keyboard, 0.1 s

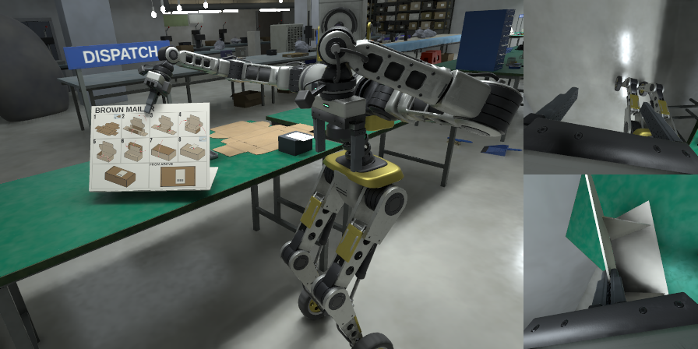R -407 258 1197, -36 82 -44, 4 48 87, 3. L 142 248 657, 6 100 4, -42 -2 91, 110. Base. Camera 552, -2 40 92, 100 4 0

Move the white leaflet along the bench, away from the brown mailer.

R> s1 B 21 0 1.6
